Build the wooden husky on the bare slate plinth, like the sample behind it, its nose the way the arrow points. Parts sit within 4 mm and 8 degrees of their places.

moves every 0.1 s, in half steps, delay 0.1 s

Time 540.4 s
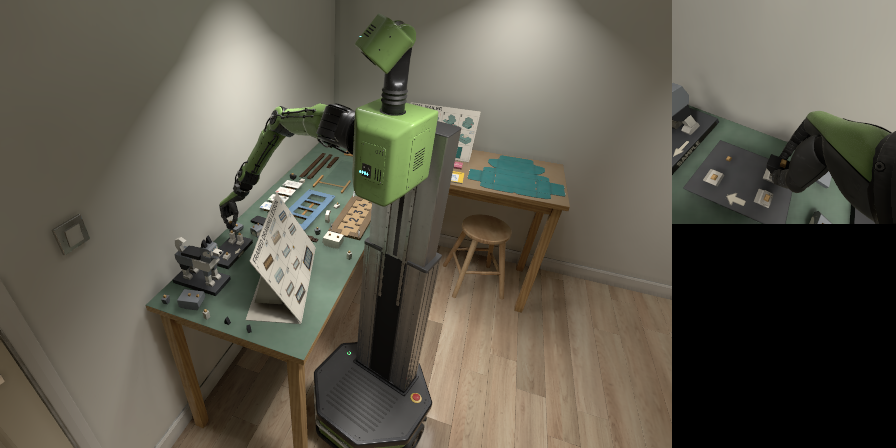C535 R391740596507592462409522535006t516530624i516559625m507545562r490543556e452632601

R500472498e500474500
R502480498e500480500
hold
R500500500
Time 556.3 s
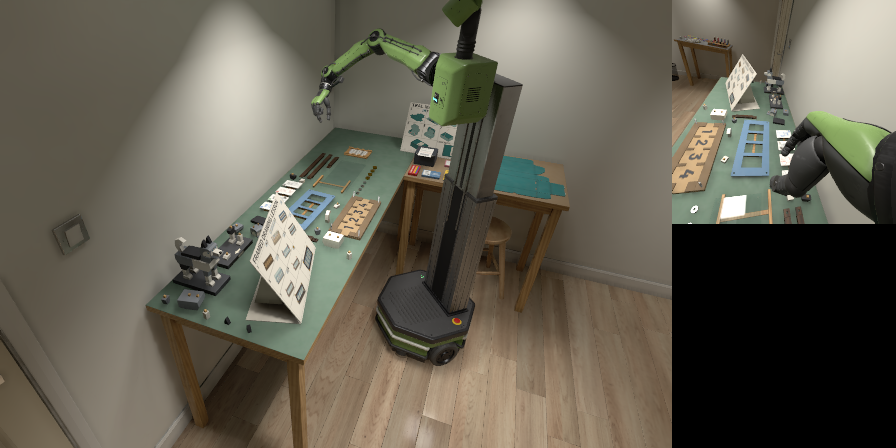C535 R482677735522595477430499429020t515522624i515571626m506543574r490540566e545593757

R482460445506466517500
R484460446506466517500
R488460445506466517500
R491460446506466517500
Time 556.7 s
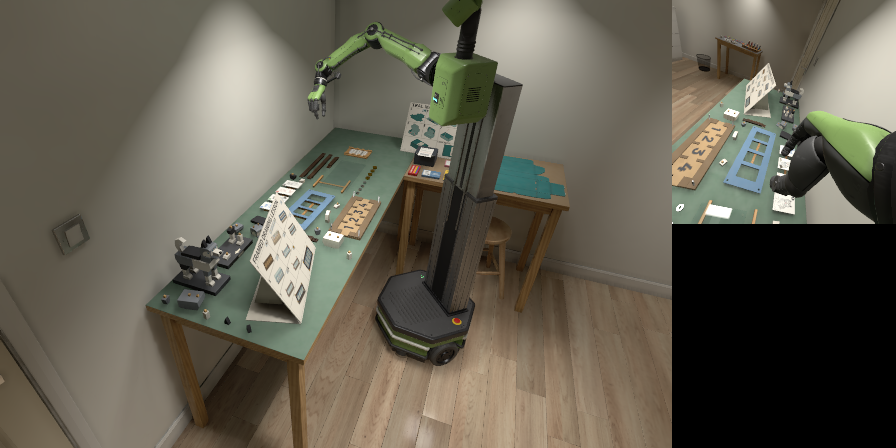C535 R478669724515598486450496414020t515522624i515571626m506543574r490540566e541586751

R491460448508466516500
R495462451507468514500
R498470460504474511500
R501480474503482508500
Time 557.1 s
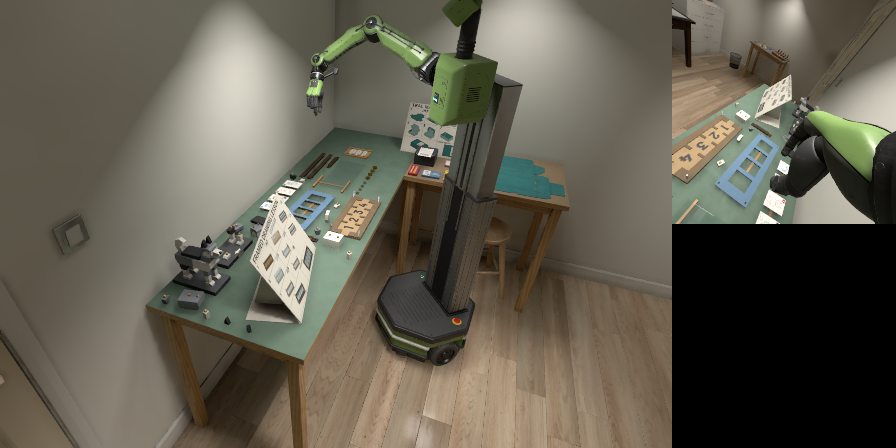C535 R476661714506600494473496404020t515522624i515571626m506543574r490540566e537578745

R500490489501492504500
hold
hold
hold
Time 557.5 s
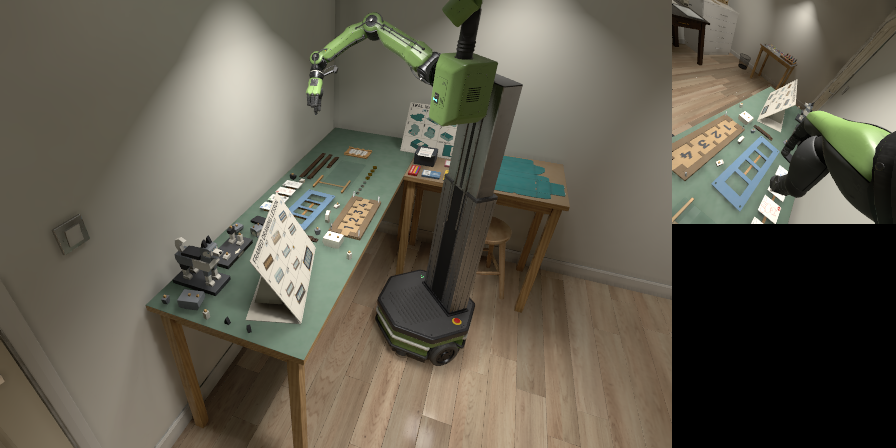C535 R476659711504600495478496402020t515522624i515571626m506543574r490540566e537575743

hold
hold
B503500497
B512500491
B525500482
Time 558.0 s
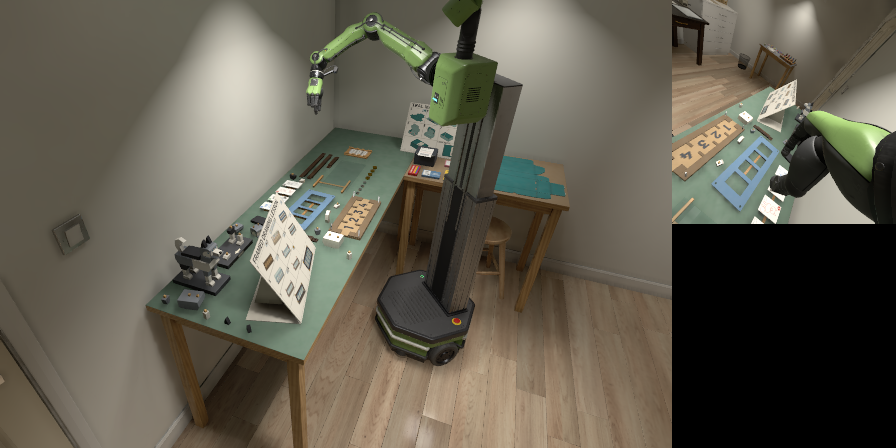C535 R475659713504600495477496403020t515522624i515571626m506543574r490540566e536575743

B538499473
R490506497 B549499465
B557498460
B562498456
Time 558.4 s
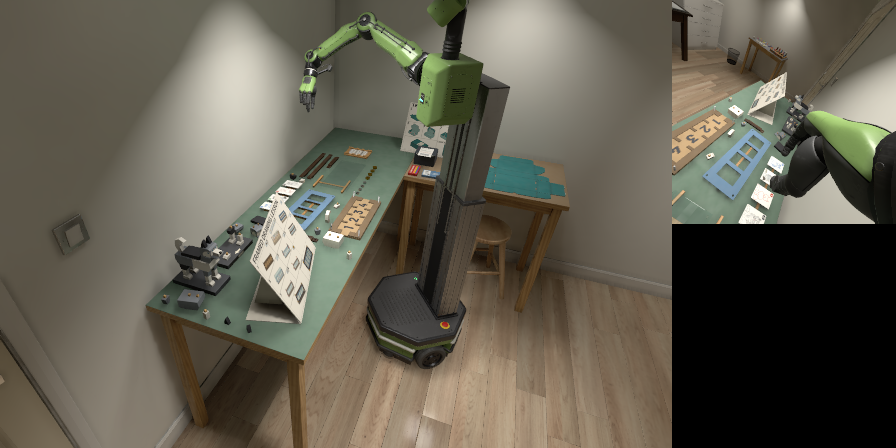C535 R465659719503600495469496405020t515522624i515571626m506543574r490540566e530575745

B564497453
B563497454
B560497457
B554498462
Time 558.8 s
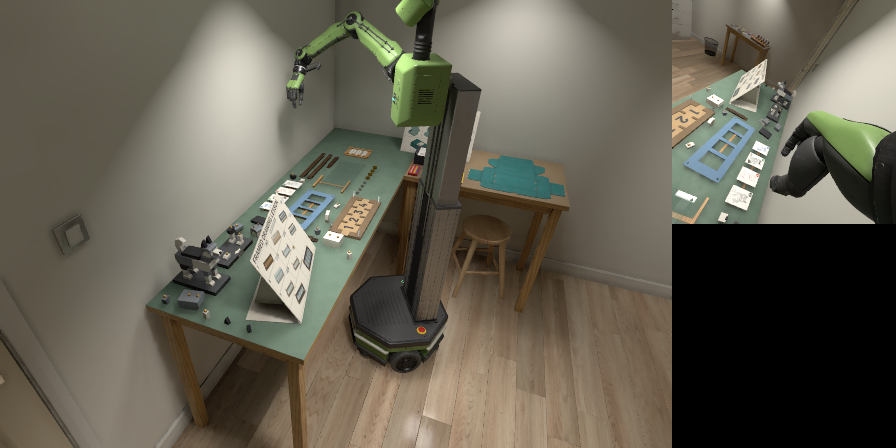C535 R449659734503600494456496410020t515522624i515571626m506543574r490540566e517575750

B545498468
B533499476
B521499486
R509494498
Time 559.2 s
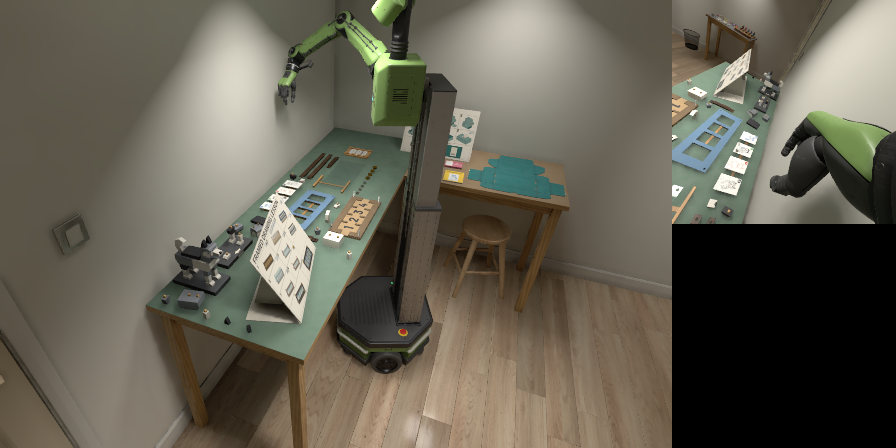C535 R439660744503600494449496414020t515522624i515571626m506543574r490540566e508575755

hold
hold
hold
R497502500
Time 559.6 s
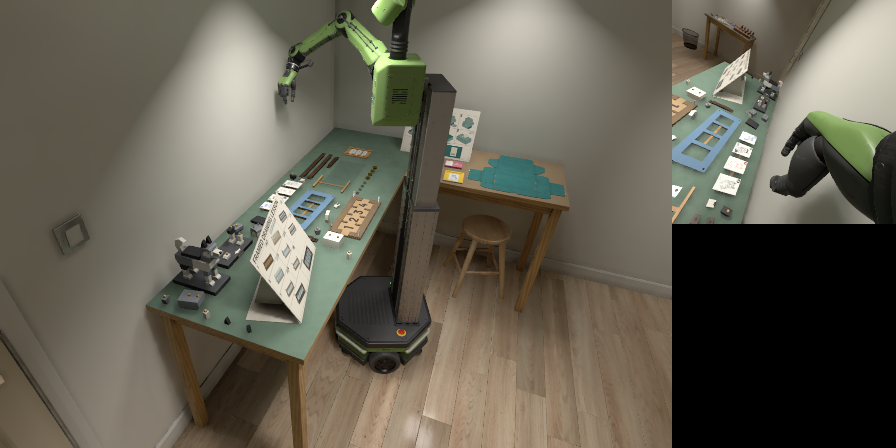C535 R439659744502600494449496414020t515522624i515571626m506543574r490540566e507575755

hold
hold
hold
R503494497
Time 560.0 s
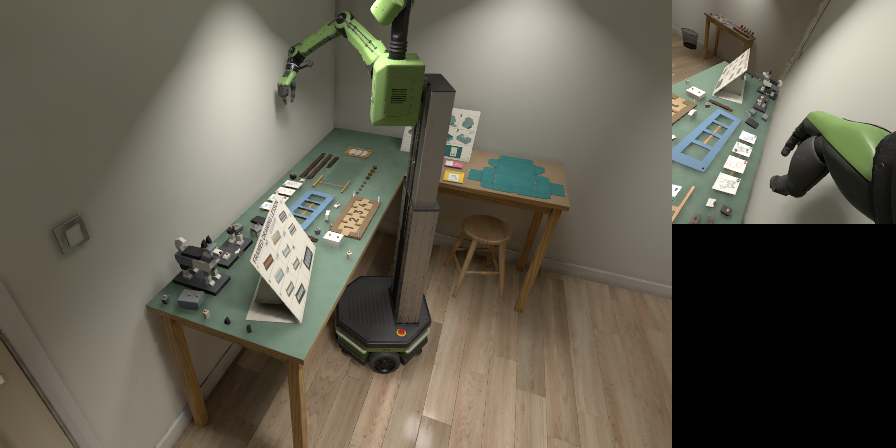C535 R439659744502600494448496414020t515522624i515571626m506543574r490540566e507575755

R505478493496498498500
R508460488489496496500
R513440484485492494500
R521428481484490493500
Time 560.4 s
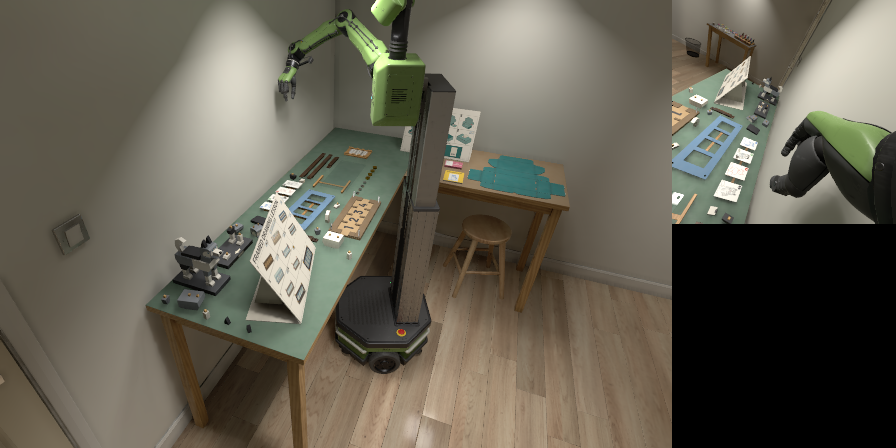C535 R440653742504599489450493414020t515522624i515571626m506543574r490540566e508574755

R522436485487492493500
R515458490491496495500
R507480497495498497500
hold
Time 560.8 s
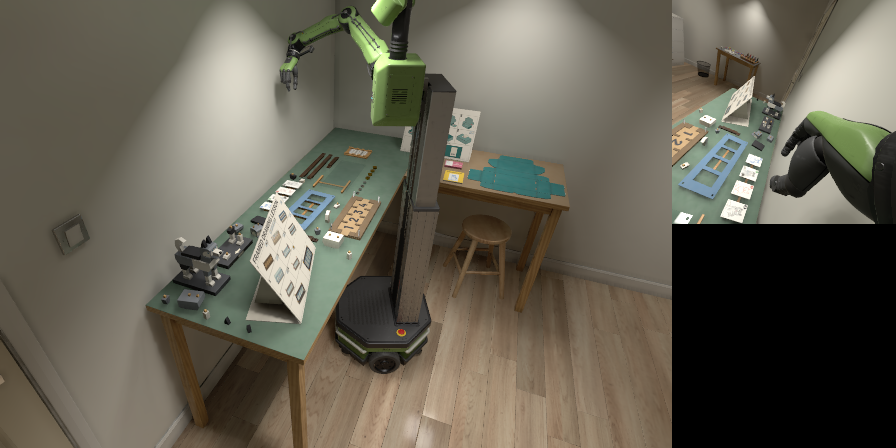C535 R444642740509598481454487412020t515522624i515571626m506543574r490540566e511571755

hold
hold
hold
hold
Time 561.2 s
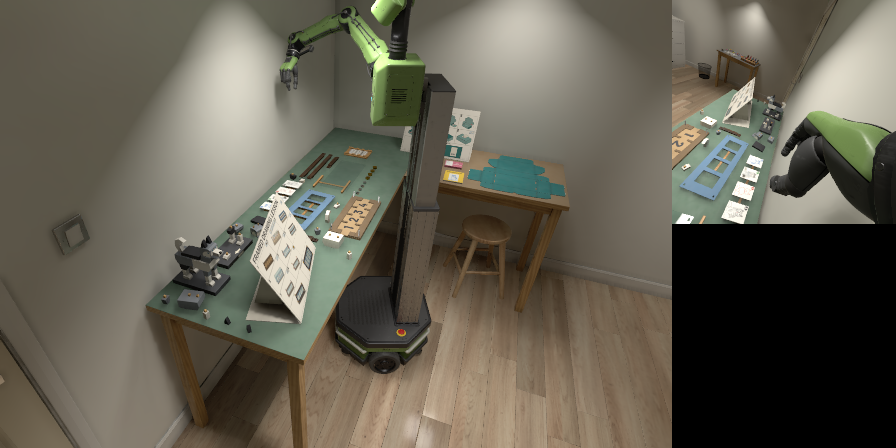C535 R444642740510598481454487412020t515522624i515571626m506543574r490540566e511571755

R500500497
hold
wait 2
R502502499
R502506499e499506498
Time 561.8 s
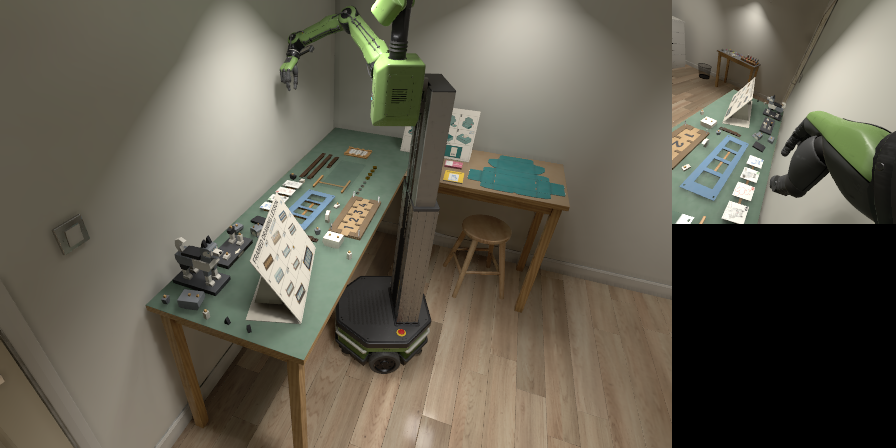C535 R444642739510598481454487412020t515522624i515571626m506543574r490540566e511571755

R500514500e499514498
R499522498e499522498
R499528498e499528498
R500532500e499534498
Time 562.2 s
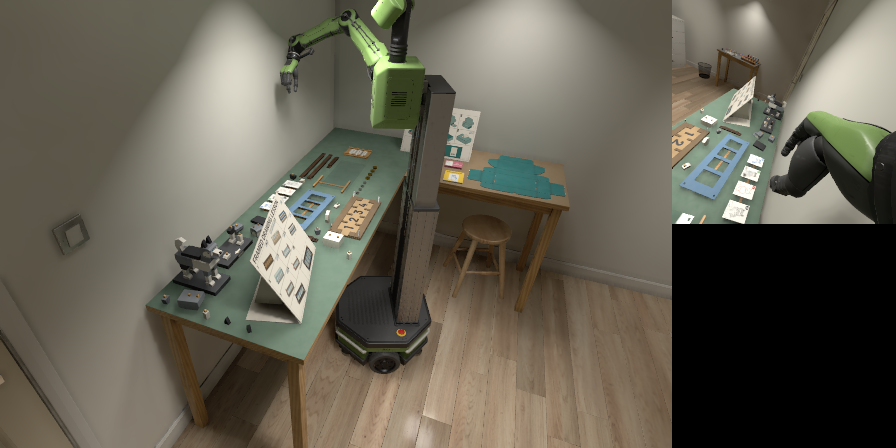C535 R444645739510598481454487412020t515522624i515571626m506543574r490540566e511573755

R500538500e500540500
R500546500e500544500
R500552500e498546501
R500552500e498546501
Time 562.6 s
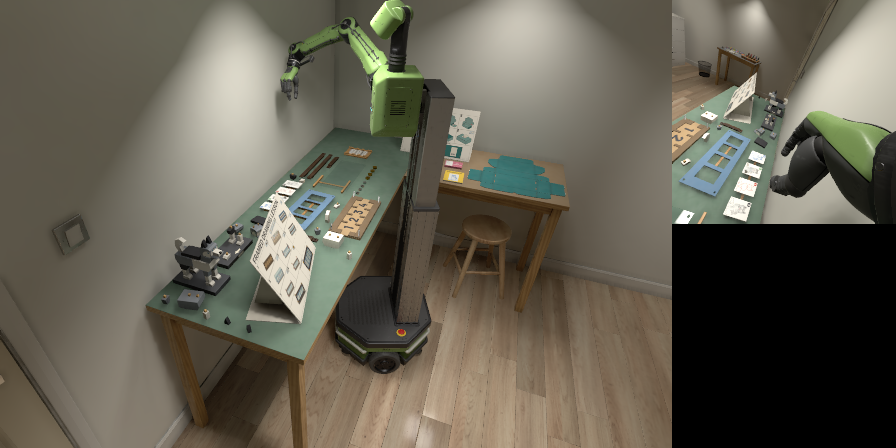C535 R444654739510598481454487412020t515522624i515571626m506543574r490540566e511582755

R499548498e497544500
R499546498e499544498
R499548498e499546498
R500546500e500546500
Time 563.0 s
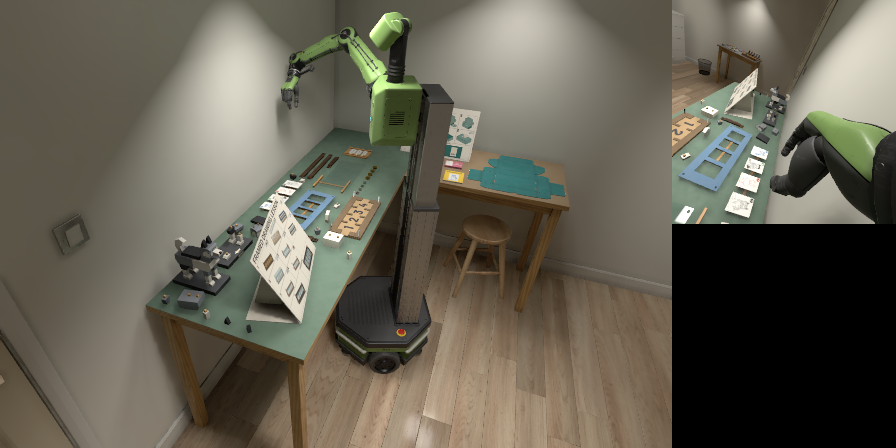C535 R444666739510598481454487412020t515522624i515571626m506543574r490540566e511594755

R500544500e500544500
R498544501e500544500
R499544498e499544498
R499546498e499546498
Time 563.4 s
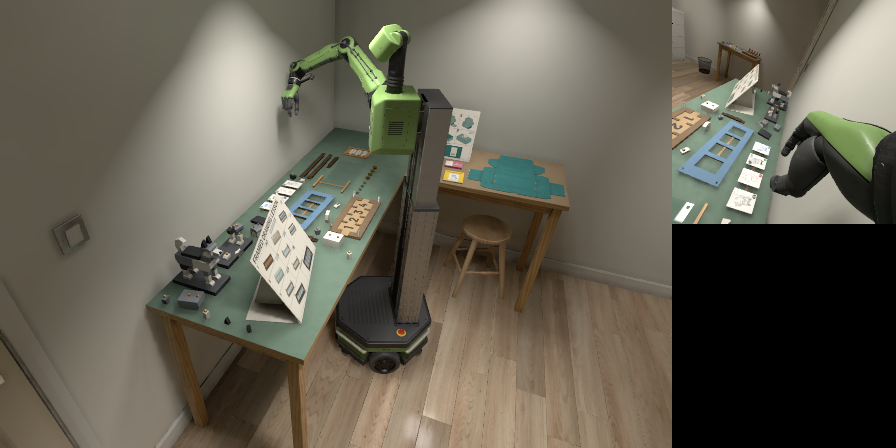C535 R444675740510598481454487412020t515522624i515571626m506543574r490540566e511602755

R499546498e499544498
R500548500e500546500
R500548500e500546500
R500544500e500544500
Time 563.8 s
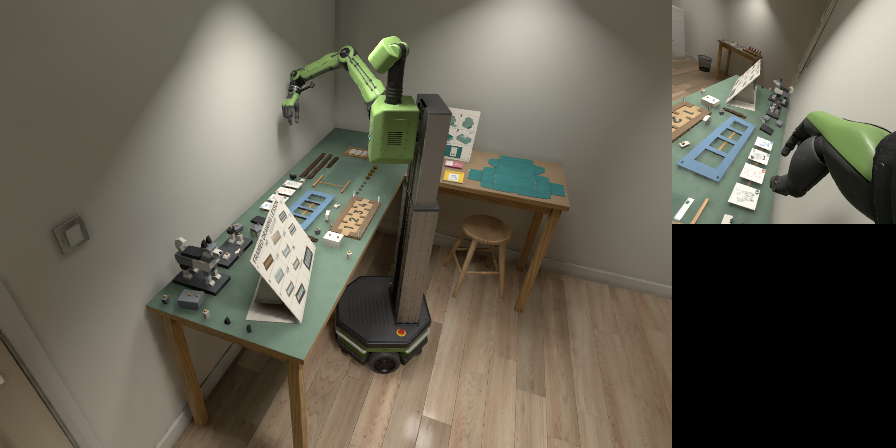C535 R444685739510598481454487412020t515522624i515571626m506543574r490540566e511612755

R500544500e499544498
R500546500e499544498
R499544498e499544498
R499544498e499544498
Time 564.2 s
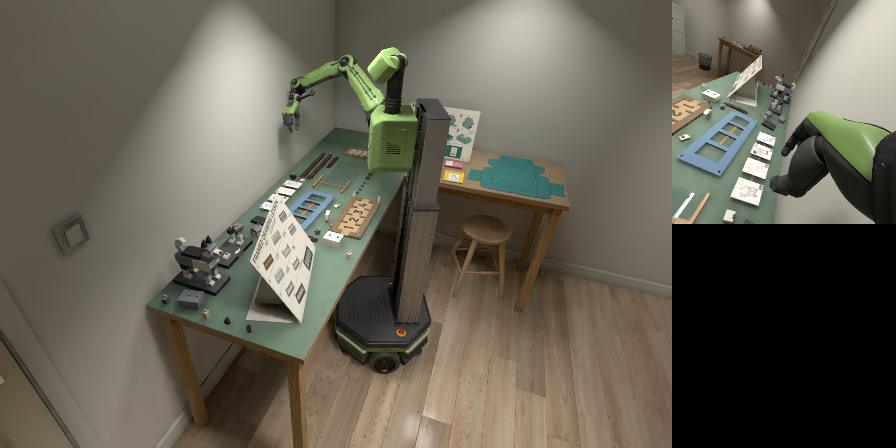C535 R444695739510598481454487412020t515522624i515571626m506543574r490540566e511621755

R500544500e499544498
R500546500e500544500
R500546500e500544500
R499546498e499544498
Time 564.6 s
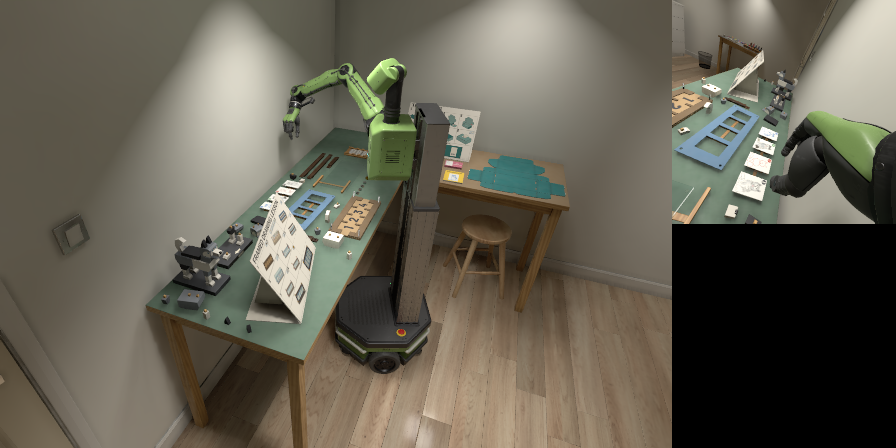C535 R444706739510598481454487412020t515522624i515571626m506543574r490540566e511633755

R499544498e499544498
R500544500e499544498
R500544500e500544500
R500544500e500544500
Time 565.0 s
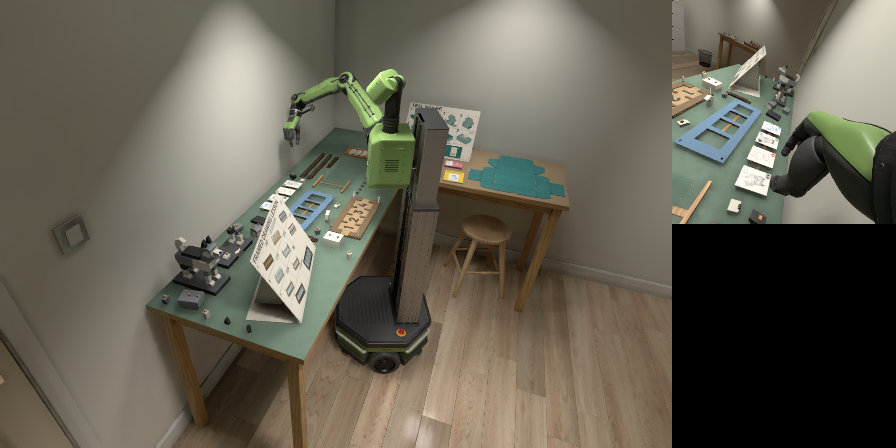C535 R444714739510598481454487412020t515522624i515571626m506543574r490540566e511641755

R500546500e499544498
R500546500e499544498
R499544498e499544498
R499542498e499544498
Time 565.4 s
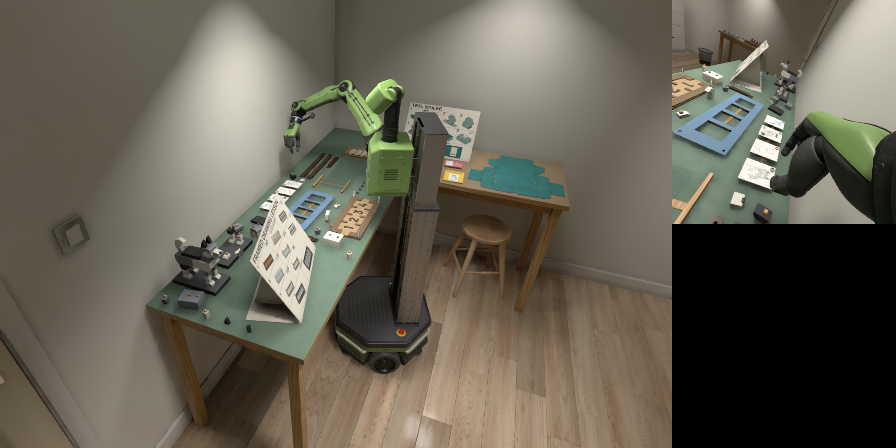C535 R444724739510598481454487412020t515522624i515571626m506543574r490540566e511650755

R500540500e499542498
R500536500e499540498
R500530500e500536497
R500522500e499526498
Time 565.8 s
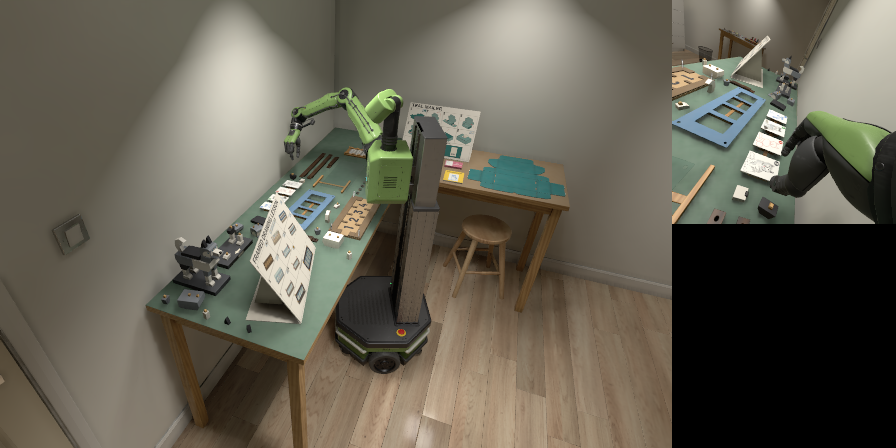C535 R444733739510598481454487412020t515522624i515571626m506543574r490540566e511661755

R500514500e499516498
hold
hold
hold
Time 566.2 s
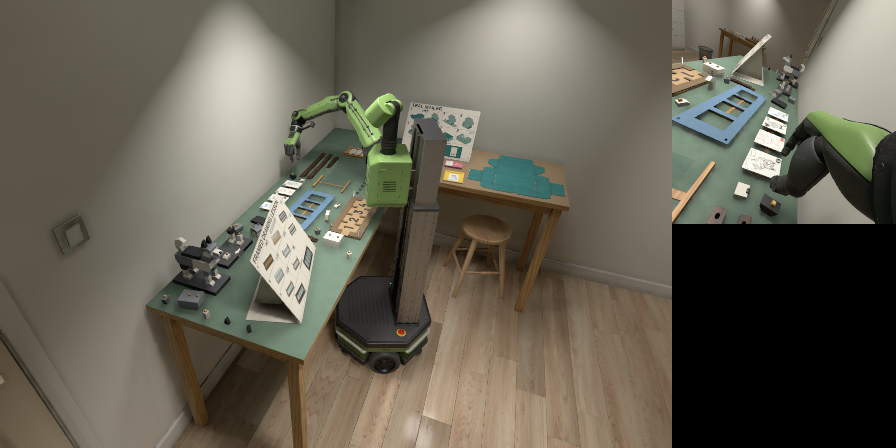C535 R444734740510598481454487412020t515522624i515571626m506543574r490540566e511663755

hold
R494522502504502502500
R485544507509506505500
R480564513513508507500
R481572518516508507500
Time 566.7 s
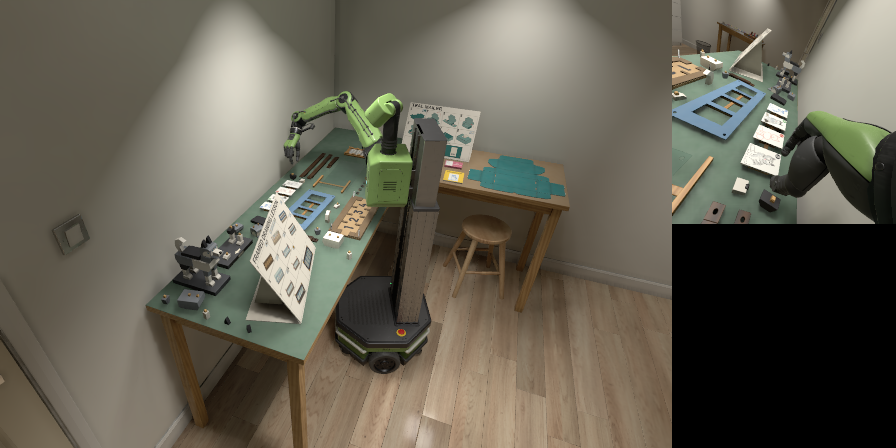C535 R443739740508598484453489413020t515522624i515571626m506543574r490540566e510664755

R484562515515508506500
R489542512512506506500
R494520505
R498506501
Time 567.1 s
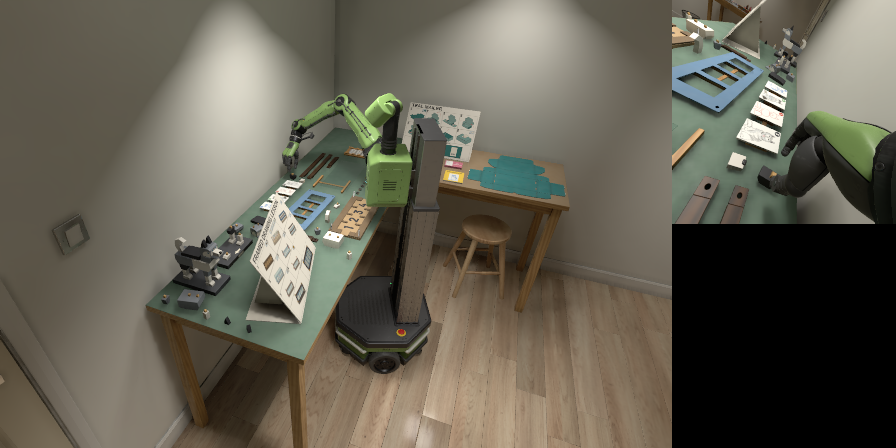C535 R439751744503600493448496414020t515522624i515571626m506543574r490540566e507668755

hold
hold
R500514500503500497500
R502528499505502496500
R502538499506502501500
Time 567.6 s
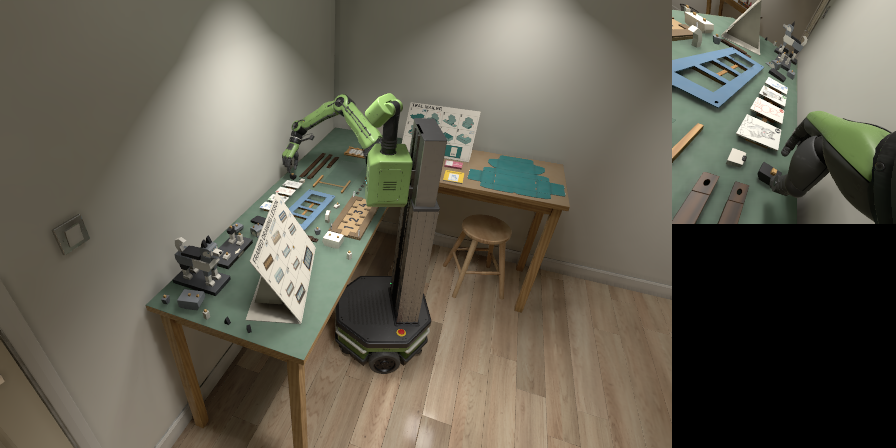C535 R439753744503600495448497415020t515522624i515571626m506543574r490540566e507668755

R502540499507502505500
R502530499505502506500
R502516499
R500506500501500502500
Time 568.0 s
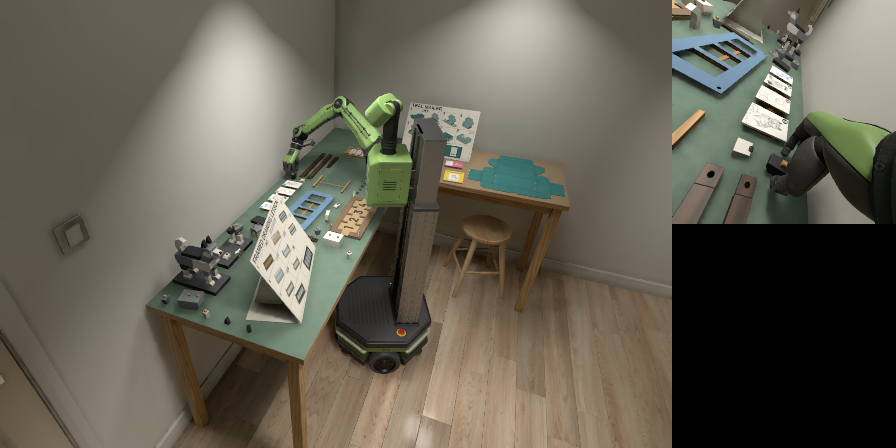C535 R439760744501600499447500416020t515522624i515571626m506543574r490540566e506670755

hold
hold
hold
Rt500505500i500494500
hold
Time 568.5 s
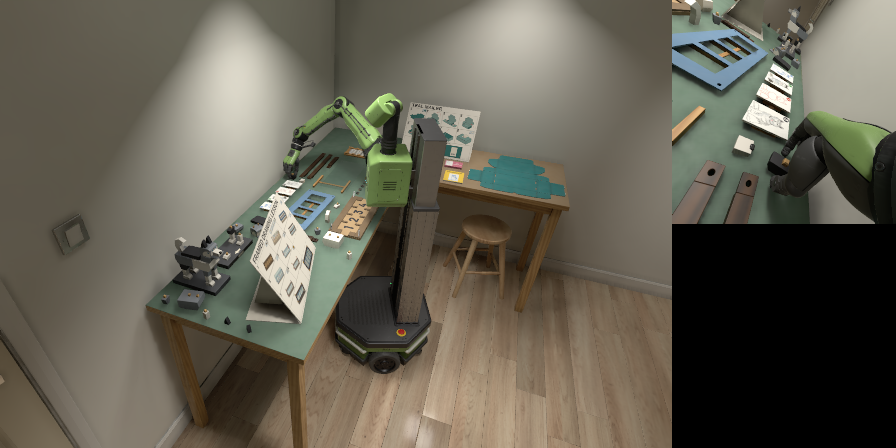C535 R439761744500600500446500416019t515523624i515570626m506543574r490540566e506670755

Rt500505500i500494500
Rt499504500i500494500
Rt499504500i500494500
Rt500504500i501494500
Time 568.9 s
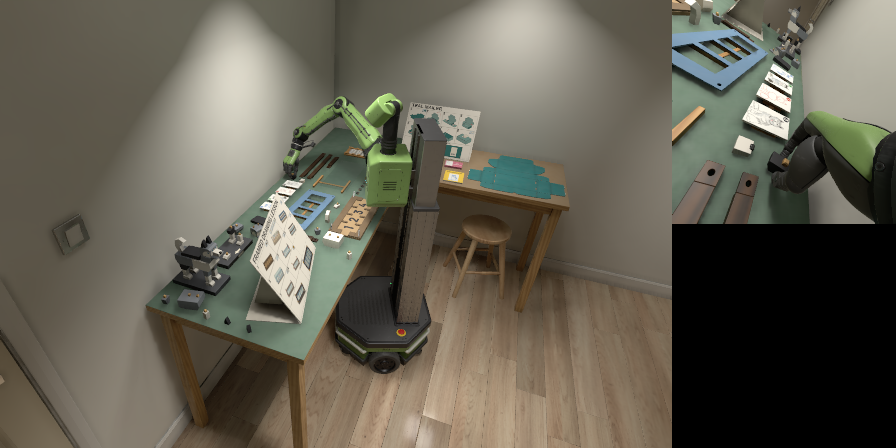C535 R439761744500600500446500416010t515528624i515564626m506543574r490540566e506670755

Rt500504500i501493500
Rt501500500i500497499
Rt501504499i501494498
Rt501510497i501491496m500500497r500500497
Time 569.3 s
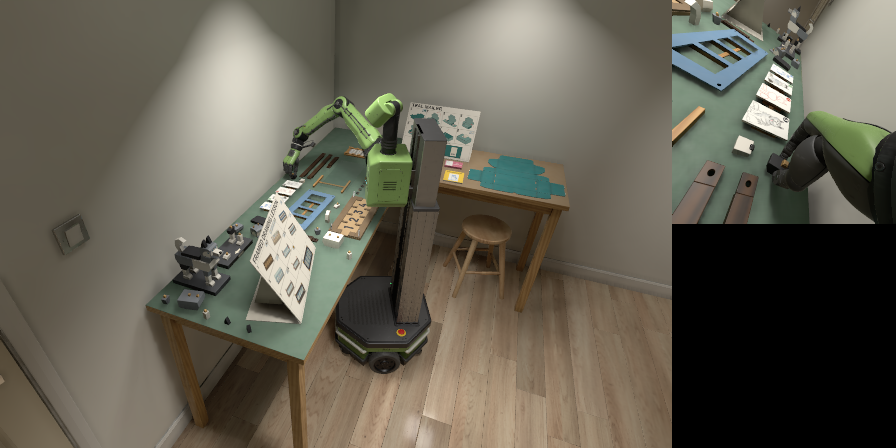C535 R439761744500600500446500416007t515529625i516559626m506543574r490540566e506670755

Rt501513496i502489496
Rm500500497r500500497
Rm500500497r500500497
R499496498m500500497
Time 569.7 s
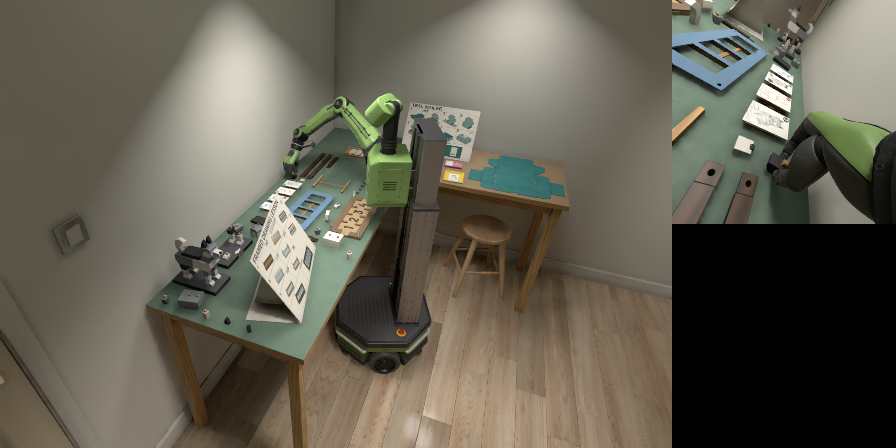C535 R439761744500600500446500416005t515531624i516559625m506543571r490540562e506670755

R500490500497498500500m500500497r500500497
R500482500497496500500
R500470500496494498500m500500497r500501497
R498454501493492498500
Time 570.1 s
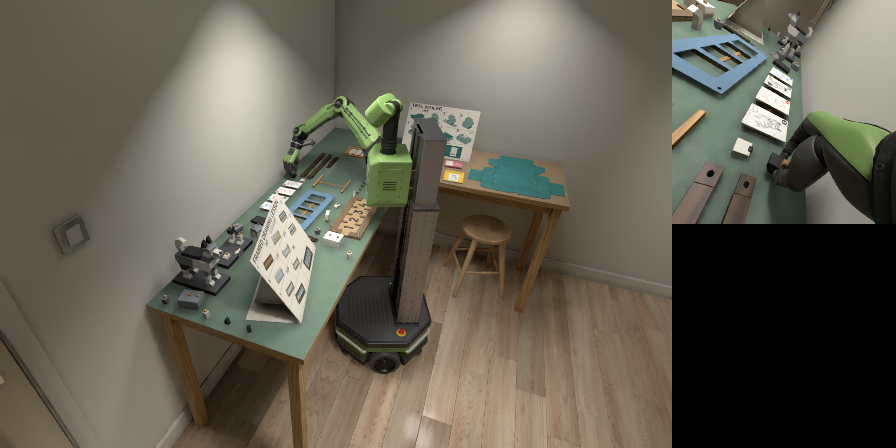C535 R439759744500600498448499415005t515531624i516559625m506544568r490540559e506670755

R498456501493492498500
Rm500500497r500501498
R500496500
hold
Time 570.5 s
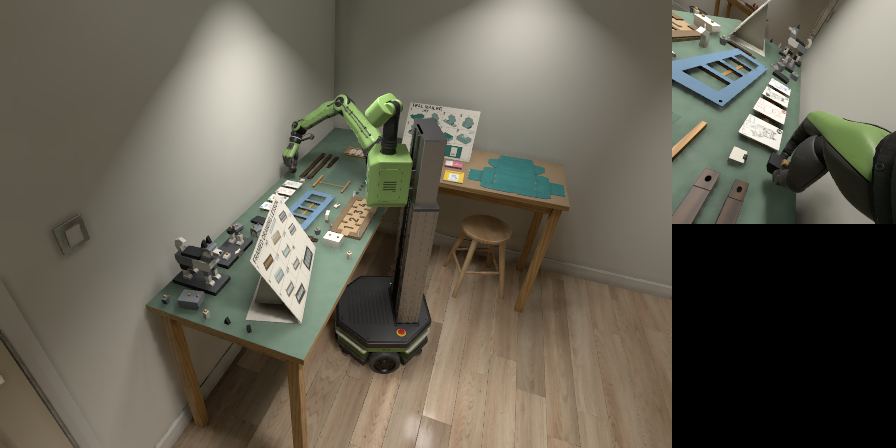C535 R439752744502600495452497413005t515531624i516559625m506544564r490542557e507668755

R500500500m500501499r500502499
R502496499
R500484500e500486500
R500468500e500470500
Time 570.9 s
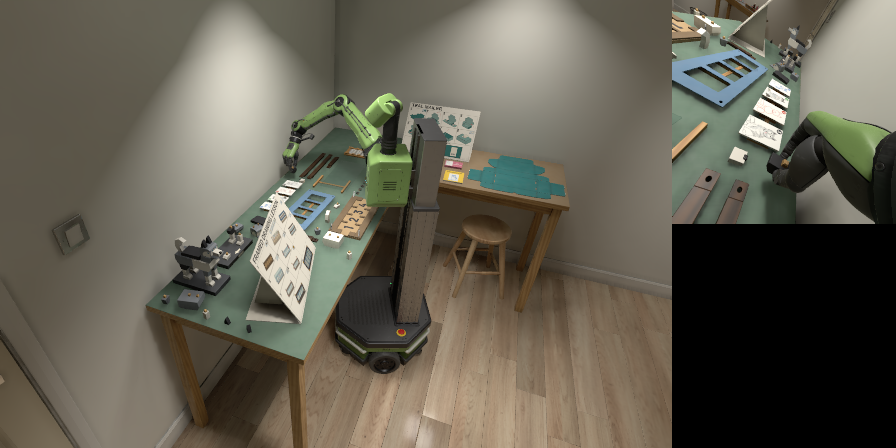C535 R439751744502600495452496412006t515531624i516559625m506545563r490544555e507667755

R499454498e500456500
R502448499e500454500
R502448499e500454500
R502452499e500454500
